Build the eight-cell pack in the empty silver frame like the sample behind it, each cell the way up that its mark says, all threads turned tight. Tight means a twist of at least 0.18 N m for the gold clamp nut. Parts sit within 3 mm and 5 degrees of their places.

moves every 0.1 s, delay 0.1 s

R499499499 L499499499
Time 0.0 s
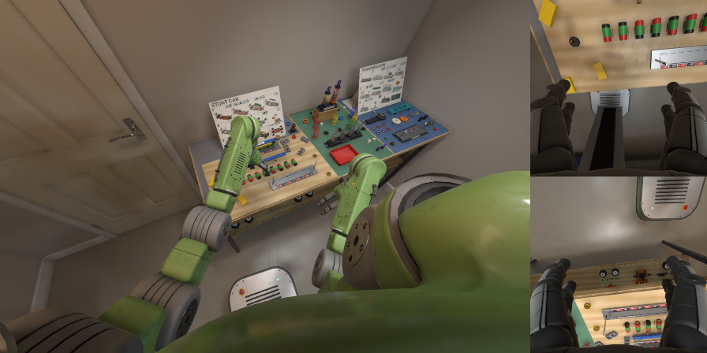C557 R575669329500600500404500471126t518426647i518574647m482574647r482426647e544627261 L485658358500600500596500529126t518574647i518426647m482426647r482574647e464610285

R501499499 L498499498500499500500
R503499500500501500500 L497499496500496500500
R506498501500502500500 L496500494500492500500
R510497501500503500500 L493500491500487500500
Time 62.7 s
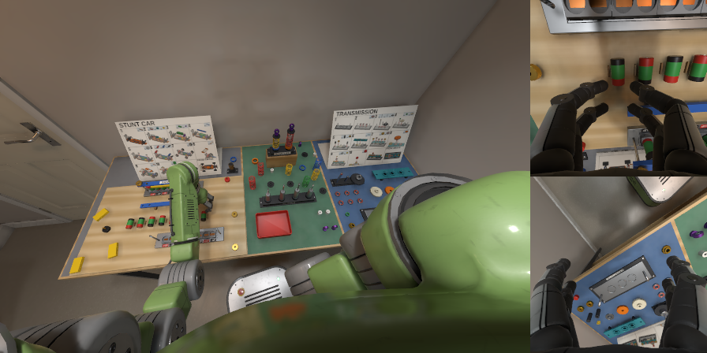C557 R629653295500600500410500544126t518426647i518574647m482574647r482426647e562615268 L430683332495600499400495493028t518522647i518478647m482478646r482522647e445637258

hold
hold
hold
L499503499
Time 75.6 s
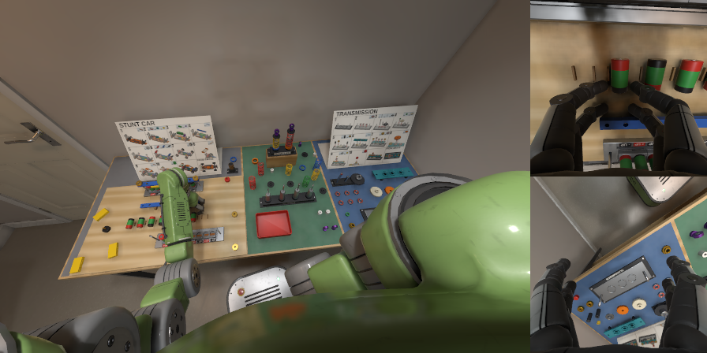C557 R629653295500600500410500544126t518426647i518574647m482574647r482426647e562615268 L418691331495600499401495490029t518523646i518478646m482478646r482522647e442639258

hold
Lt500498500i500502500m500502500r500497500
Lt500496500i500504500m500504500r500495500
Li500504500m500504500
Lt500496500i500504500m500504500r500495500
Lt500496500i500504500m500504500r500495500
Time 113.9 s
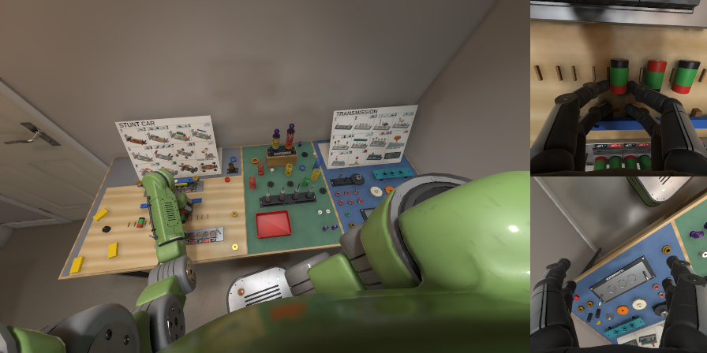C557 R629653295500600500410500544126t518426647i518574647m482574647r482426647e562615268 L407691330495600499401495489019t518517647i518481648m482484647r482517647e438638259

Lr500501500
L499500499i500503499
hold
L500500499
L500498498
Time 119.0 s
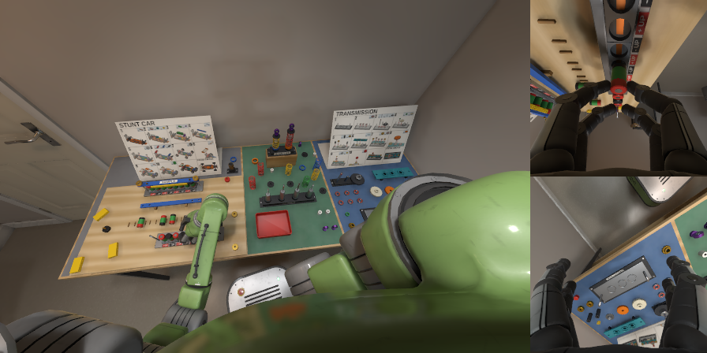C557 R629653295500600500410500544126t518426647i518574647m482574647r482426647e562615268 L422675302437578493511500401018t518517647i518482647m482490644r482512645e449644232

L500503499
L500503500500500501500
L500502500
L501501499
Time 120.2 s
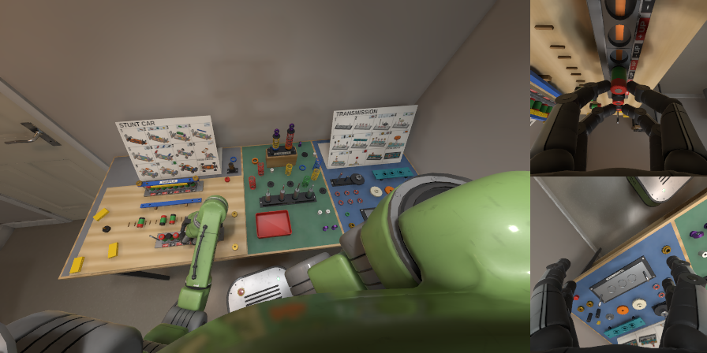C557 R629653295500600500410500544126t518426647i518574647m482574647r482426647e562615268 L422678302439579494510500401018t518517647i518482647m482490644r482512645e449644231

hold
hold
L499500499
hold
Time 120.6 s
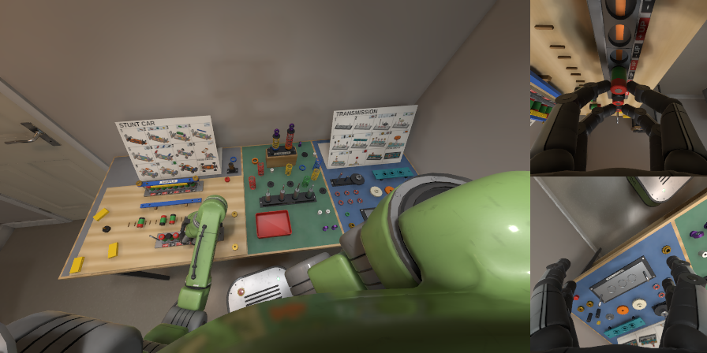C557 R629653295500600500410500544126t518426647i518574647m482574647r482426647e562615268 L422678302439579494510500401018t518517647i518482647m482490644r482512645e449644231

L499500499
hold
hold
Lt500497499i500503499
Lt500499500i500501500
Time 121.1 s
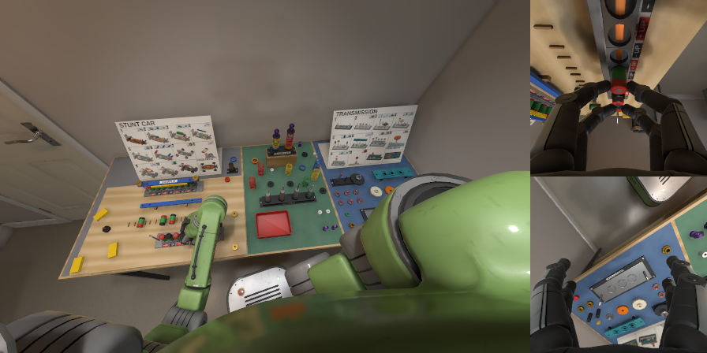C557 R629653295500600500410500544126t518426647i518574647m482574647r482426647e562615268 L422678302439579494510500401018t518517647i518482647m482490644r482512645e449644231

Lt500501500i500499500m500499500r500501500
Lt500502500i500498500m500498500r500502500
Lt500503500i500498500m500497500r500503500
Lt500503500i500497500m500496500r500504500
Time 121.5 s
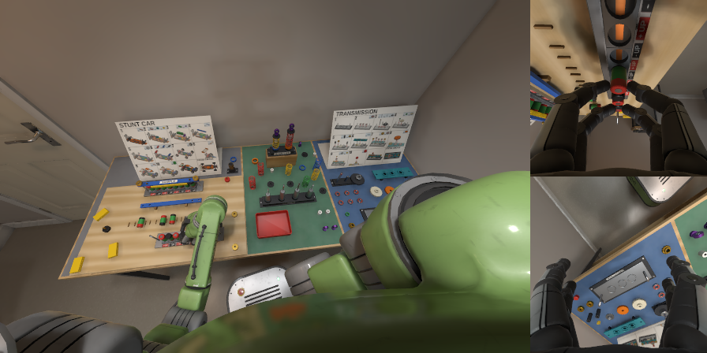C557 R629653295500600500410500544126t518426647i518574647m482574647r482426647e562615268 L422678302439579494510500401022t518519647i518480647m482489644r482513645e449644231

Lt500504500i500497500m500492501r500506501
Lm500492502r500506502
Lm500493502r500505502
Li500500499r500504501
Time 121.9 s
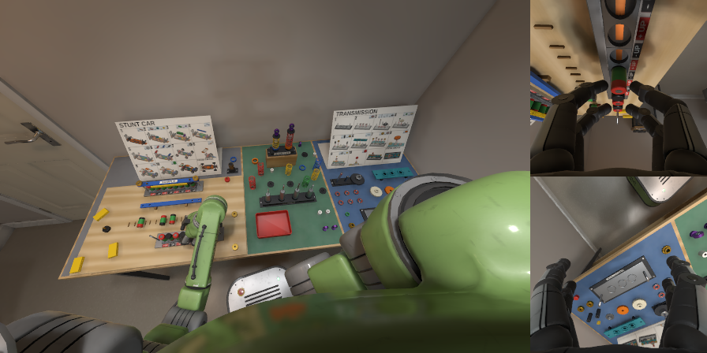C557 R629653295500600500410500544126t518426647i518574647m482574647r482426647e562615268 L422678302439579494510500401029t518523647i518478647m482481646r482519646e449644231

hold
Lm500498500
hold
Lm500499500
L499495500
L497489501500501500500
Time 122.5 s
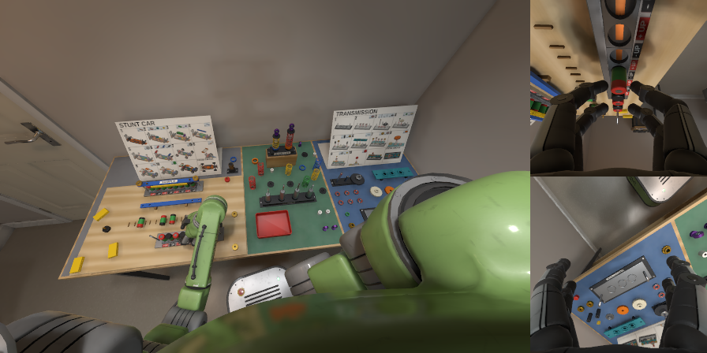C557 R629653295500600500410500544126t518426647i518574647m482574647r482426647e562615268 L422678302439579494510500401029t518523647i518478646m482478646r482522646e449644231

L492485507500504498500
L485485515500509496500
L476489524500516494500
L468495532500522491500
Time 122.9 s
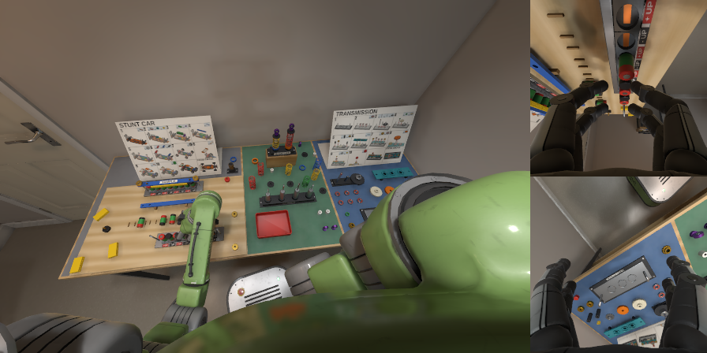C557 R629653295500600500410500544126t518426647i518574647m482574647r482426647e562615268 L419673305441581498503500400029t518523647i518478646m482478646r482522646e449644233

L464498537499527488500
L462499536497531487500
L461499531496533488500
L461499524494534488500
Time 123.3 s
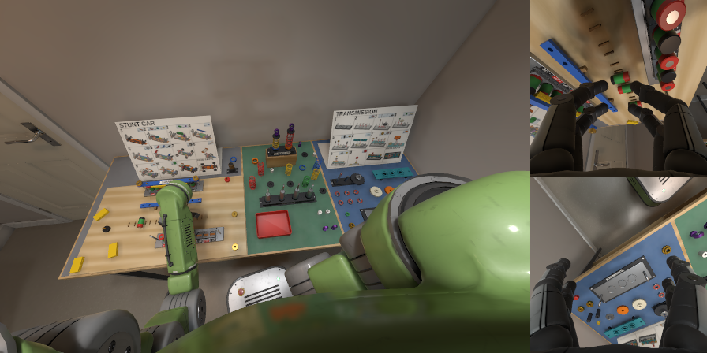C557 R629653295500600500410500544126t518426647i518574647m482574647r482426647e562615268 L404672321459590514465499406029t518523647i518478646m482478646r482522646e447643242

L460498516492535488500
L457498509491535489500
L454502502490534491500
L451508496489533493500
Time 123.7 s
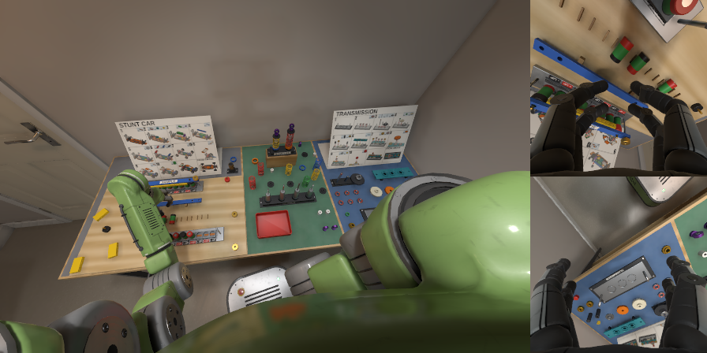C557 R629653295500600500410500544126t518426647i518574647m482574647r482426647e562615268 L387672329485597518423500436029t518523647i518478646m482478646r482522646e434638257

L452516492489531495500
L457524491490526497500
L466524492493519499500
L477518494496512501500
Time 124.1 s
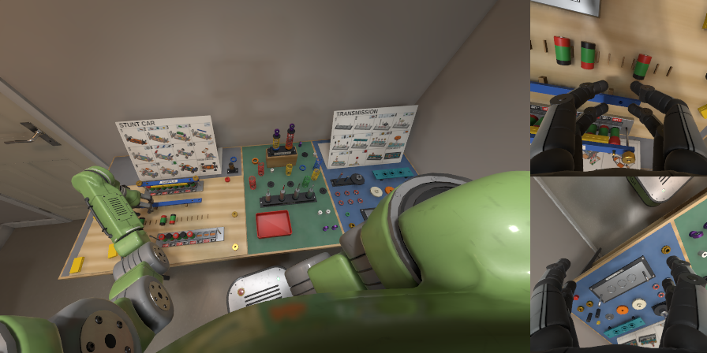C557 R630653295500600500410500544126t518426647i518574647m482574647r482426647e562615268 L367679326500600504403501477029t518523647i518478646m482478646r482522646e418629267

L488510496498507501500
L496503497499503501500
L500500499
hold
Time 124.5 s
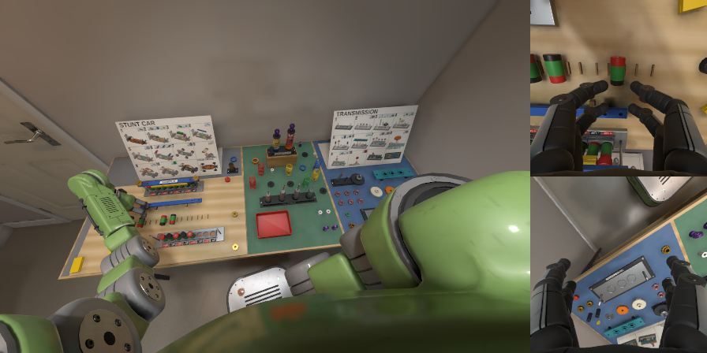C557 R630653295500600500410500544126t518426647i518574647m482574647r482426647e562615268 L361684325501600500401501489029t518523647i518478646m482478646r482522646e414627269

hold
hold
hold
L501499499
hold
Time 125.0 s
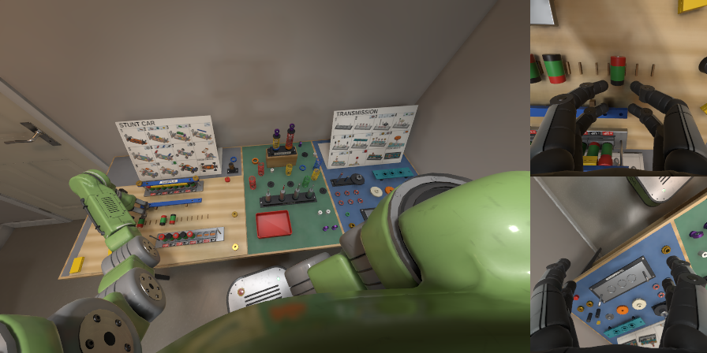C557 R630653295500600500410500544126t518426647i518574647m482574647r482426647e562615268 L361684325500600500401500489029t518523647i518478646m482478646r482522646e414627269

hold
hold
L501503499500501500500
L502507499
L502511499500501500500
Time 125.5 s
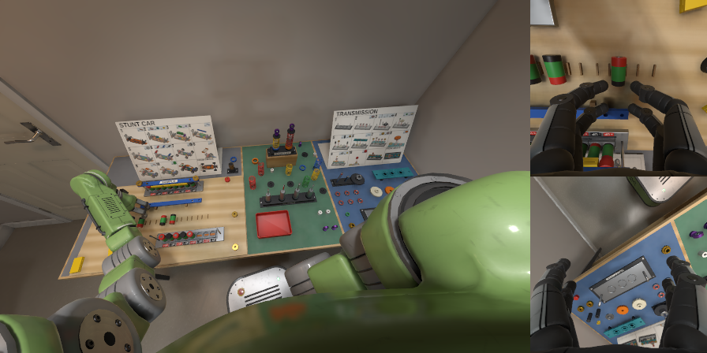C557 R630653295500600500410500544126t518426647i518574647m482574647r482426647e562615268 L361685325500600500401500490029t518523647i518478646m482478646r482522646e414627269

L501513499500501500500
L501511499
L500506499
hold
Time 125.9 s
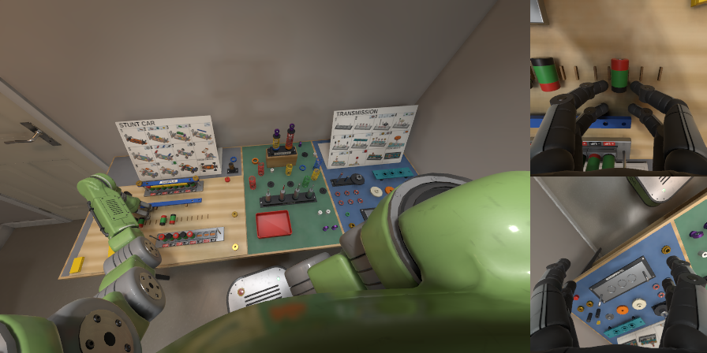C557 R630653295500600500410500544126t518426647i518574647m482574647r482426647e562615268 L362690325500600500400500491029t518523647i518478646m482478646r482522646e414628269

L500500499
Lt500496500i500502500m500502500r500498500
Lt500494500i500505500m500504500r500495500
L500500499m500504500
Lt500494500i500505500m500504500r500495500
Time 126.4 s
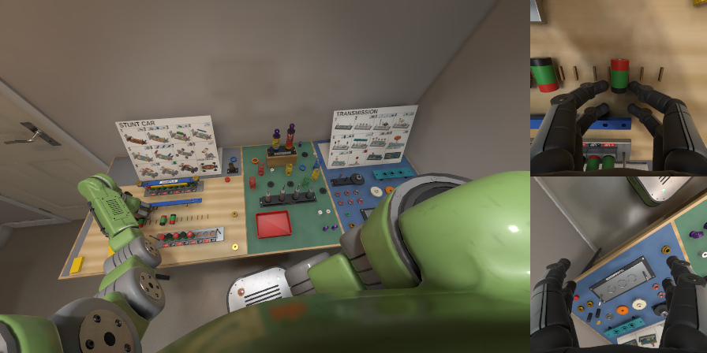C557 R630653295500600500410500544126t518426647i518574647m482574647r482426647e562615268 L361691325500600500400500491024t518520647i518479646m482479646r482521646e414628269

Lt500499500i500499500m500505500r500495500
Li500499500
Lt500498499i500502499m500501500r500499500
Lt500496499i500504500
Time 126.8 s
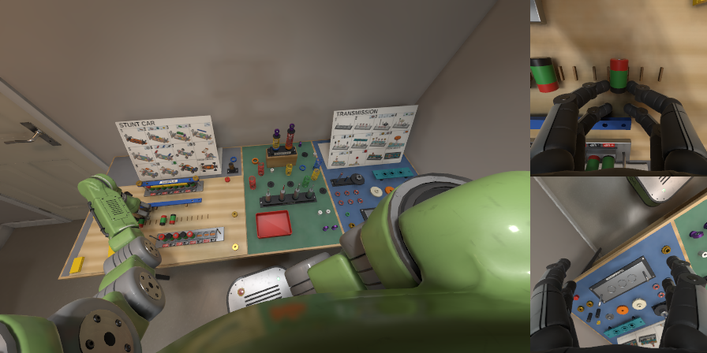C557 R630653295500600500410500544126t518426647i518574647m482574647r482426647e562615268 L361691325500600500400500491021t518517647i518480647m482484646r482515646e414628269

Li500504499
Lt500497499
L501499499
L501495498
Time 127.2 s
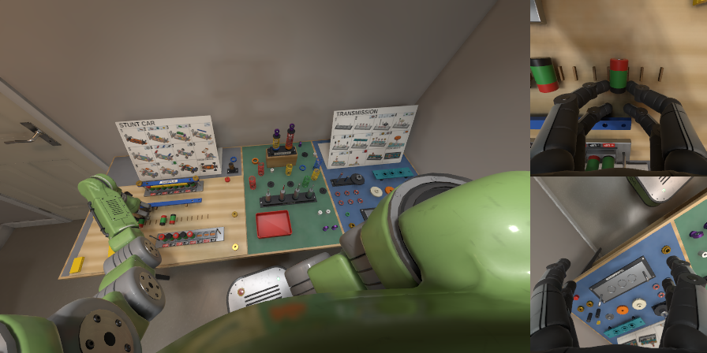C557 R630653295500600500410500544126t518426647i518574647m482574647r482426647e562615268 L361691325500600500400500491019t518516647i518481647m482484646r482515646e414628269

L501490497
L500488495
L500488494
L501491492
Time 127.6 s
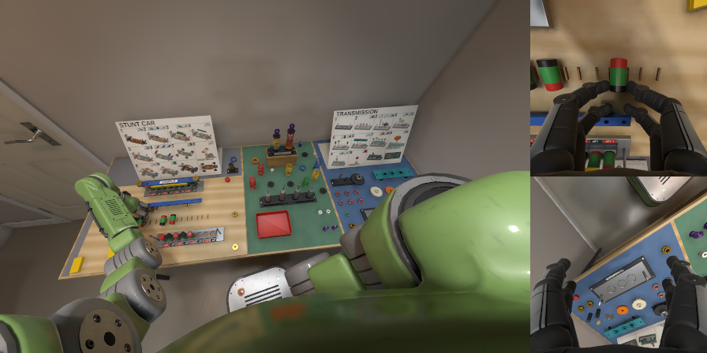C557 R630653295500600500410500544126t518426647i518574647m482574647r482426647e562615268 L362688324500600500400500491019t518516647i518481647m482484646r482515647e415628268

L501492492
L501495495
hold
L500499499
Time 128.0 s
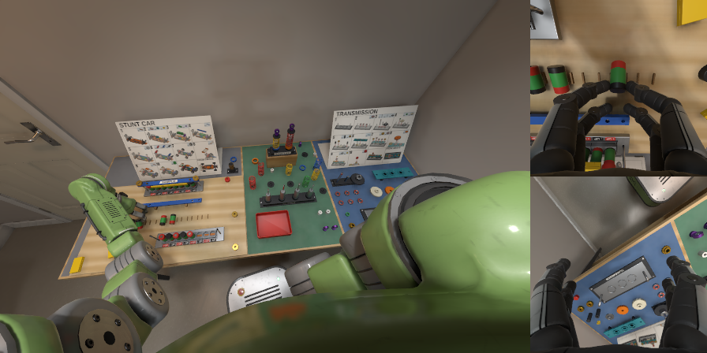C557 R630653295500600500410500544126t518426647i518574647m482574647r482426647e562615268 L362685321500600500400500491019t518516647i518481647m482484646r482515647e416629266

hold
hold
Lt500497499i500506498m500502499r500498499
Lt500493497i500511496m500507497r500493497
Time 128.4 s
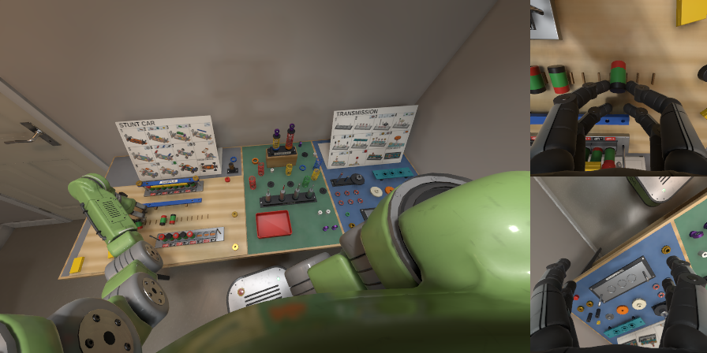C557 R630653295500600500410500544126t518426647i518574647m482574647r482426647e562615268 L362685321500600500400500491019t518516647i518481647m482484646r482515646e416629266

Lt500490496i500516494m500512495r500488495
Li500515495
L501497500m500506498
L505492501501498500500r500497499
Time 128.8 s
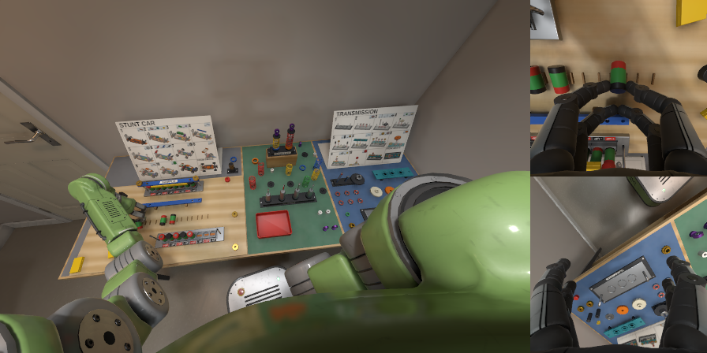C557 R630653295500600500410500544126t518426647i518574647m482574647r482426647e562615268 L362684321500600500400500491017t518516646i518482646m482493643r482506643e416629266

L512485502503496500500
L524473505506492501500
L533461509508487502500
L542456511511482503500e524511489
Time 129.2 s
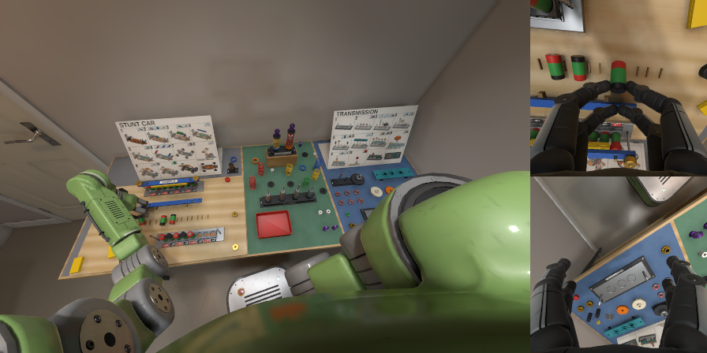C557 R630653295500600500410500544126t518426647i518574647m482574647r482426647e562615268 L369675323498600506402499481017t518516646i518482646m482493643r482506643e420631264

L548457511513479503500e527513488
L548466510513477505500
L544478508513476506500
L542490503513475508500
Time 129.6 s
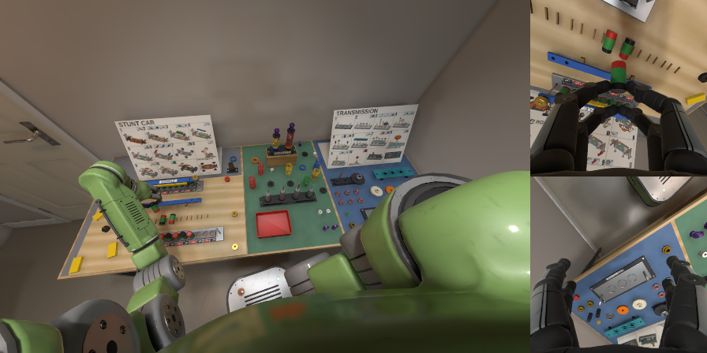C557 R629652295500600500410500544126t518426647i518574647m482574647r482426647e562615268 L389658329485596523413499451017t518516646i518482646m482493643r482506643e431635259

L540498497513475509500
L537501490512475511500
L535501485511474512500
L534501479509475512500
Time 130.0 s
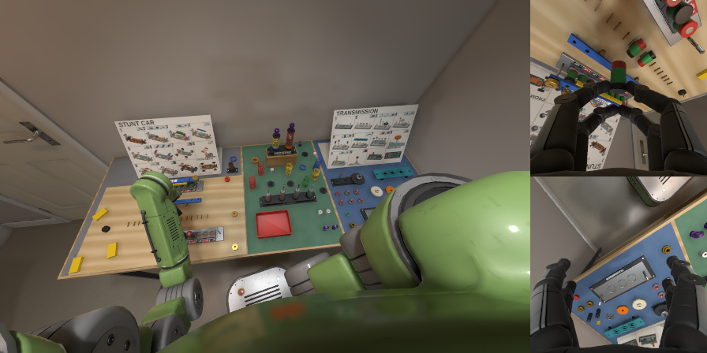C557 R629652295500600500410500544126t518426647i518574647m482574647r482426647e562615268 L405657327460587530438499421017t518516646i518482646m482493643r482506643e445642246

L533502473508476513500
L533505468506476513500
L533508465505477513500
L530517466503480512500
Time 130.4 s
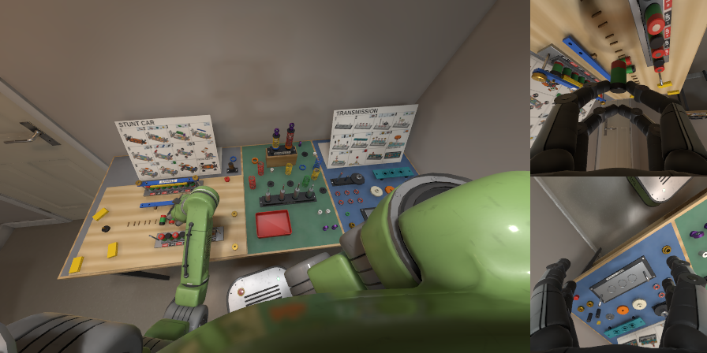C557 R629652295500600500410500544126t518426647i518574647m482574647r482426647e562615268 L420658315434572520470499404017t518516646i518482646m482493643r482506643e449644234

L525526471502484509500
L518531479501488506500
L511532486500492503500
L505524493499496501500
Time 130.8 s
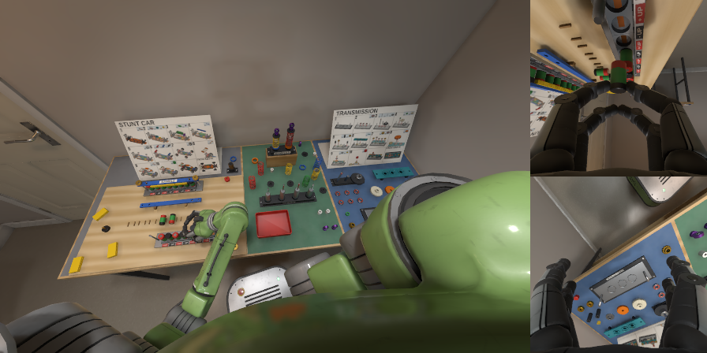C557 R629652295500600500410500544126t518426647i518574647m482574647r482426647e562615268 L429668304422562507491501400017t518516646i518482646m482493643r482506643e448644230

L501515497
L500507499
L499502499500500499500
hold
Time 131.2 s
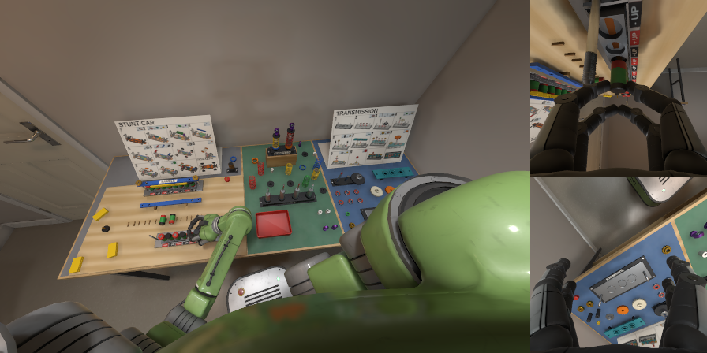C557 R629652295500600500410500544126t518426647i518574647m482574647r482426647e562615268 L430674303421561505493500400017t518516646i518482646m482493643r482506643e448645230

hold
L500502499501501501500
L500504499501501503500
L499504499501501503500
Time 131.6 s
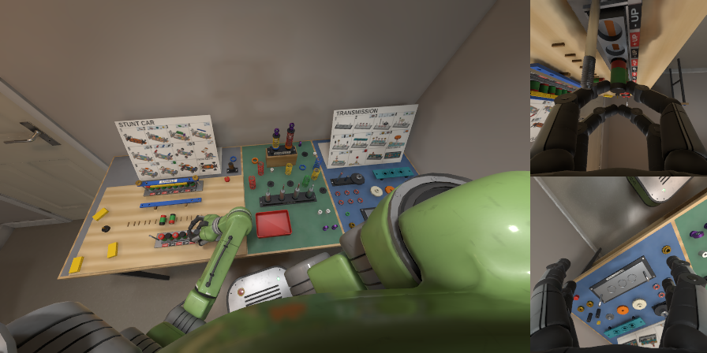C557 R629652295500600500410500544126t518426647i518574647m482574647r482426647e562615268 L430674302421561506492500400017t518516646i518482646m482493643r482506643e448645229

L499503499
L500502499
L501501499
L500502499
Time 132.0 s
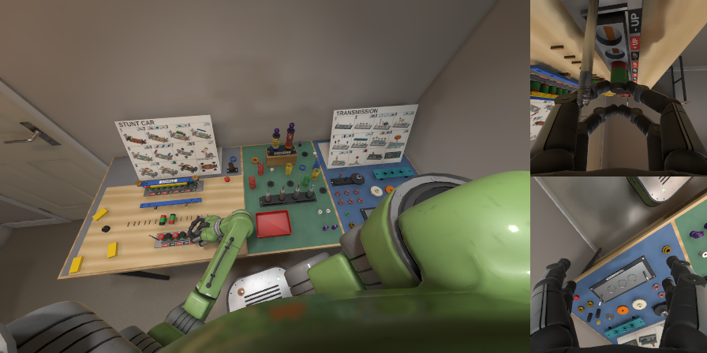C557 R629652295500600500410500544126t518426647i518574647m482574647r482426647e562615268 L430676302419559507492501400017t518516646i518482646m482493643r482506643e447645229

L499502499
L498502499500500497500
L497502500500500495500
L497501500500500496500
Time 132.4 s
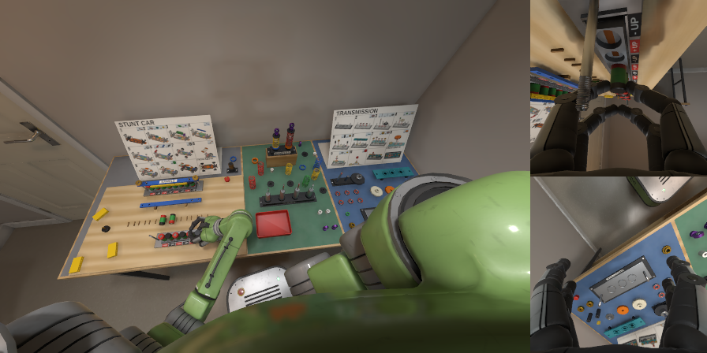C557 R629652295500600500410500544126t518426647i518574647m482574647r482426647e562615268 L430677302421561507492501400017t518516646i518482646m482493643r482506643e447645228

hold
hold
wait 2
L499500499
hold
